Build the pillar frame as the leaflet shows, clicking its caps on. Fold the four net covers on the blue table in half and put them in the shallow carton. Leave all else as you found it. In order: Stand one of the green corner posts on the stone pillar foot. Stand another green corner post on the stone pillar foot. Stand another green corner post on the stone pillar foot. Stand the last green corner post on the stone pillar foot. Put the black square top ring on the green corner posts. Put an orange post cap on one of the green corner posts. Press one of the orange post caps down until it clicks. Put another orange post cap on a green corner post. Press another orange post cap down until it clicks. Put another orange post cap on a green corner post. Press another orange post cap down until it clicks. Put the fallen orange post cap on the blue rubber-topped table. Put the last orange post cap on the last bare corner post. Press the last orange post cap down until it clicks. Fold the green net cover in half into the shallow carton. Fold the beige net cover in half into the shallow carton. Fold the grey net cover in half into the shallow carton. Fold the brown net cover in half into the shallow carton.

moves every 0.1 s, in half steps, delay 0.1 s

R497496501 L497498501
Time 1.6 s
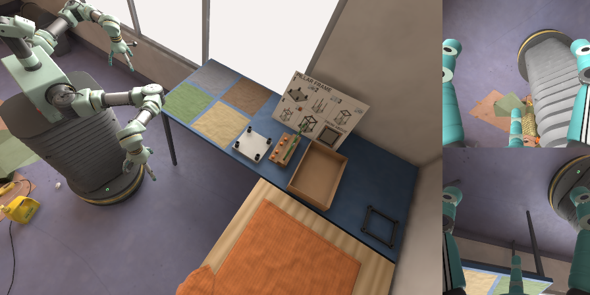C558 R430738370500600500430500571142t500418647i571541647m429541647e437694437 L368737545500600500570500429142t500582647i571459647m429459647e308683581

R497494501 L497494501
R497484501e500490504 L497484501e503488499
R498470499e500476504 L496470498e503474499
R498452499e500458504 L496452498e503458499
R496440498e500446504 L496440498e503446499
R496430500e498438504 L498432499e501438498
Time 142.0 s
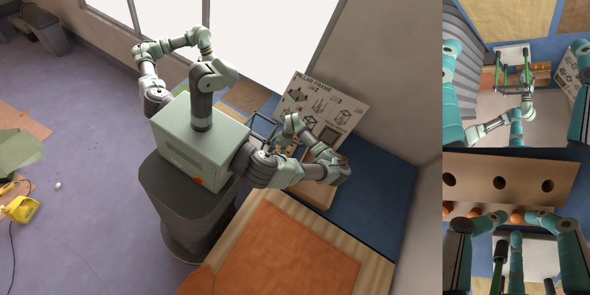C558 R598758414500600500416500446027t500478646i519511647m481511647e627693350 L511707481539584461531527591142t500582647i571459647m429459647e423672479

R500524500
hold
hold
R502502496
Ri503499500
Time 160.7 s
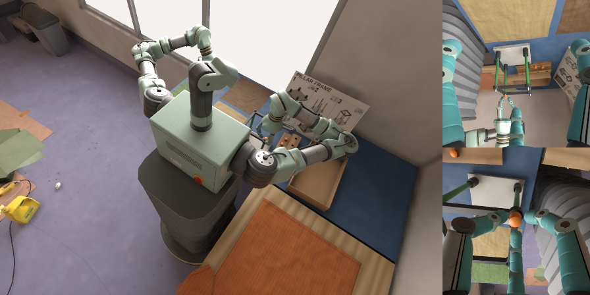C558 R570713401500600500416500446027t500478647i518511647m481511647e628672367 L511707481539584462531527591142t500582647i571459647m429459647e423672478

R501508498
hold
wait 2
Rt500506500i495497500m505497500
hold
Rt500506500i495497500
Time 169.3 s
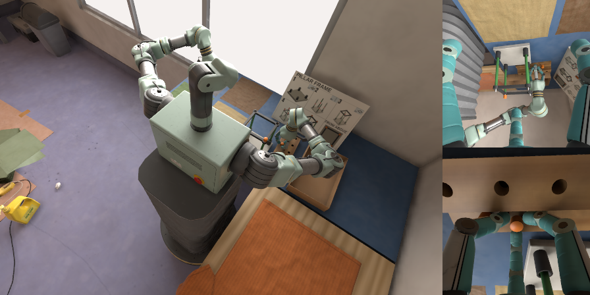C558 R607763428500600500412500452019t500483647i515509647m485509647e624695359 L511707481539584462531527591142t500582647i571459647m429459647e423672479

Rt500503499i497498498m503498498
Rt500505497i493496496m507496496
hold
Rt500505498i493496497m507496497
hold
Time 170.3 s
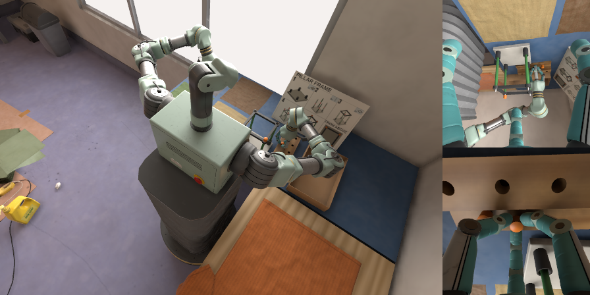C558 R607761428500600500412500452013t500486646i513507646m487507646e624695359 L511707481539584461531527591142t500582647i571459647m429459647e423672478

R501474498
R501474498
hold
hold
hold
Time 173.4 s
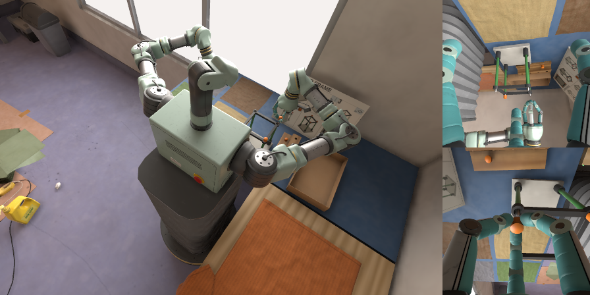C558 R589708428500600500412500452013t500487646i513508646m487507646e627665371 L511707481539584461531527591142t500582647i571459647m429459647e423672478

hold
hold
Ri492497497m508498497
hold
hold
R499504497
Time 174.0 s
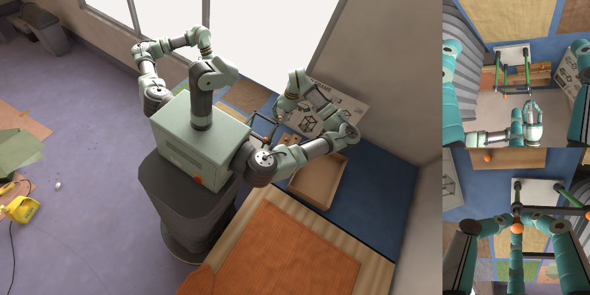C558 R588708428500600500412500452013t500487646i513508647m487508647e626665372 L511707481539584461531527591142t500582647i571459647m429459647e423672478

R500510496
R500516496
R500518496
R499518497t500503499m509497496
R499516497
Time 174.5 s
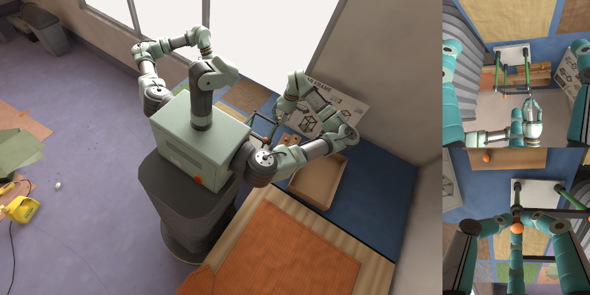C558 R588711428500600499412500452013t500487646i513508647m487508647e626667371 L511707481539584461531527591142t500582647i571459647m429459647e423672478

R499512497
R499508497
R499508497
R499508497
R500508496
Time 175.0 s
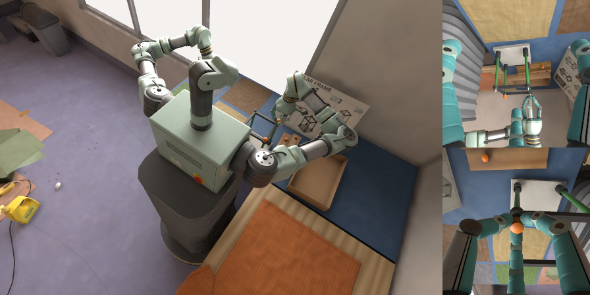C558 R588714428500600499412500452013t500487646i513508647m487508646e626669371 L511707481539584461531527591142t500582647i571459647m429459647e423672478

R502508496
R502506496
R501504498
R499502497
hold
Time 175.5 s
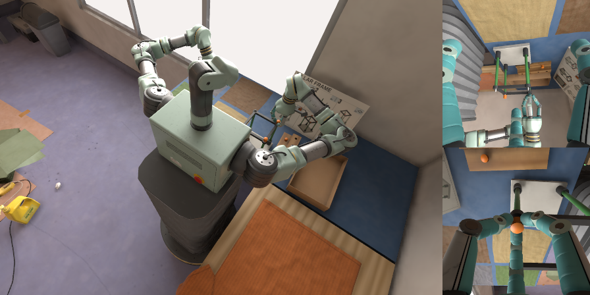C558 R588715428500600500412500452013t500487646i513508647m487508646e626670371 L511707481539584461531527591142t500582647i571459647m429459647e423672478

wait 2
Rt500501499i496499498m504499498
Rt500501500i499500500m501500500
Rt500498500i501501500m499501500
Rt500497500i502501500m498501500
Rt500496500i503502500m497502500
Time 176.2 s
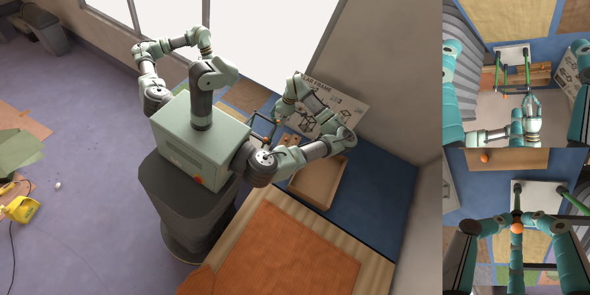C558 R588716428500600500412500452015t500486646i514508647m486508647e626670371 L511707481539584461531527591142t500582647i571459647m429459647e423672478

Rt500495500i504502500m496502500
hold
Rm498501500
hold
hold
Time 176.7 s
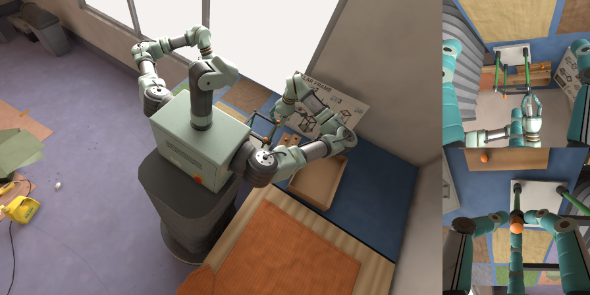C558 R588716428500600500412500452026t500480646i518510647m482511647e626670371 L511707481539584461531527591142t500582647i571459647m429459647e423672478

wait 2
R499486497
R499474497
R499464497
R501464498
R499474497
hold
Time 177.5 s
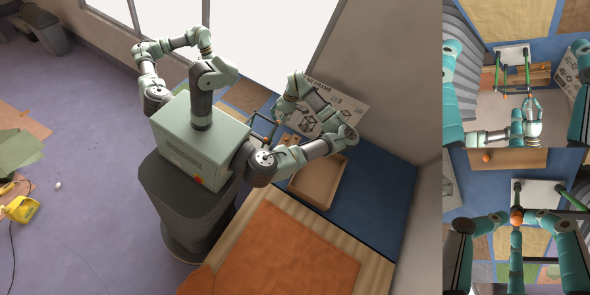C558 R588711428500600500412500452026t500480646i518510647m482511647e626667371 L511707481539584461531527591142t500582647i571459647m429459647e423672478

hold
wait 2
Rt500504501i495497500m505497500
hold
Rt500505500i495497500m505497500
Rt500506500i495497500m505497500
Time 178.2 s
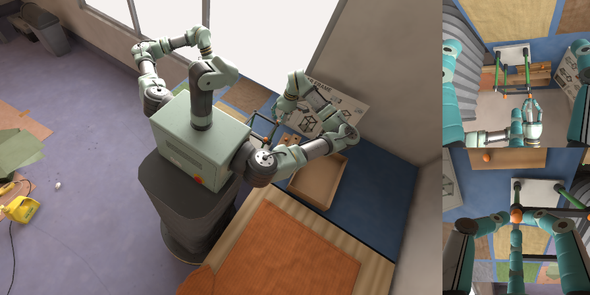C558 R588710428500600500412500452019t500482647i515509647m485509647e626666371 L511707481539584461531527591142t500582647i571459647m429459647e423672478

Rt500506500i495497500m505497500
Rt500505500i495497500m505497500
Rt500506499i494497499m505497499
Rt500506499i494497499m505497499
Rt500505500m505497500
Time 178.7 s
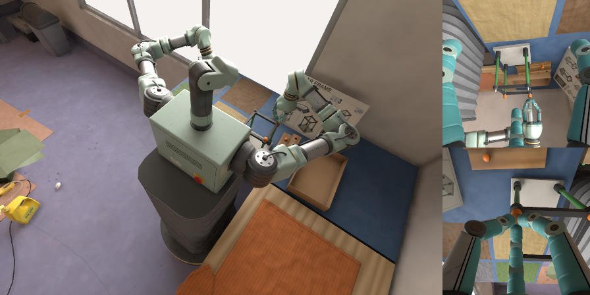C558 R588710428500600500412500452003t500491647i508505647m491505647e626666371 L511707481539584461531527591142t500582647i571459647m429459647e423672478

Rt500505498i493496496m507496496
Rt500504498i494496497m506496497
Rt500505498i493496497
Rm506496497
Rt500505498
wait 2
R501502498
R501506498
R501510498
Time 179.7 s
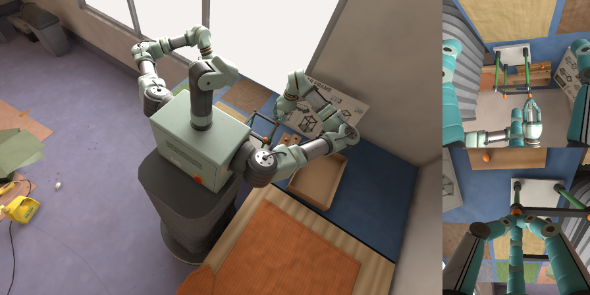C558 R588710428500600500412500452000t500493647i506504648m493504647e626666371 L511707481539584461531527591142t500582647i571459647m429459647e423672478

R499510497
R499512497
R500516496
R502518496
R502520496t500507496i491495495m509496495
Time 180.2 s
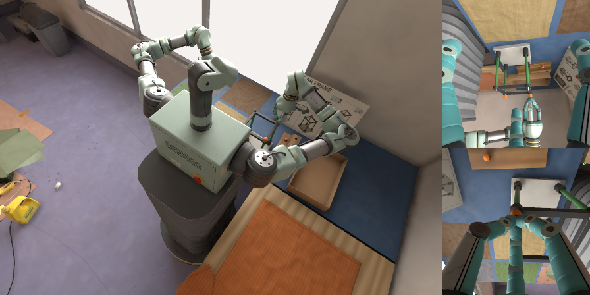C558 R588711428500600500412500452000t500493648i506503647m493503647e626667371 L511707480539584462531527591142t500582647i571459647m429459647e423672478

R502524496
R502526496
R502528496
R502528496
hold
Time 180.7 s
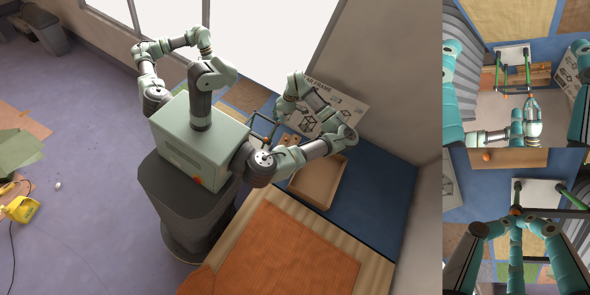C558 R588711428500600500412500452000t500493647i506503647m493503647e626667371 L511707480539584462531527591142t500582647i571459647m429459647e424672478

hold
hold
R502522496
R502516496
R502508496
R502502496
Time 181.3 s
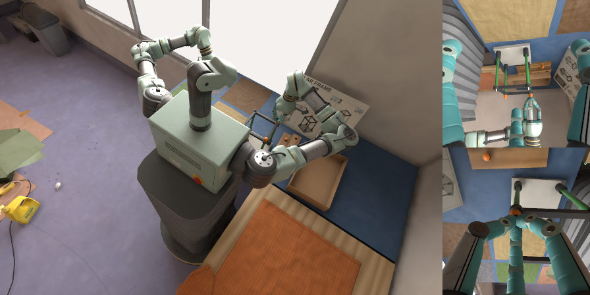C558 R588711429500600500412500452000t500493647i506503647m493503647e626667371 L511707480539584462531527591142t500582647i571459647m429459647e424672478

R502496496
R500490496t500507497
Rm509495495
hold
Rt500508496i490494494m510494495
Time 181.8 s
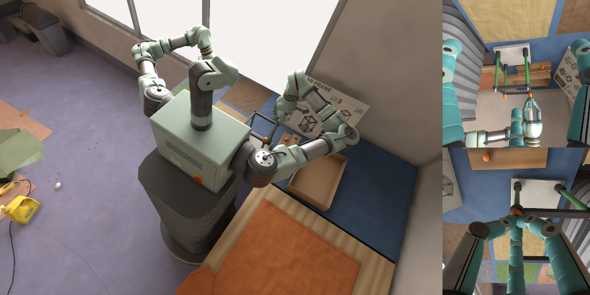C558 R588711429500600499412500452000t500493647i506504647m494504647e626666371 L511707481539584461531527591142t500582647i571459647m429459647e423672478

hold
Ri489493494m511494494
Rt500509495i488493493m512493493
Rt500507496i490494494m509495494
Rt500498498i499499497m501500497
Rt500488499i509506499m491506499
Rt500486500i513508500m488508500
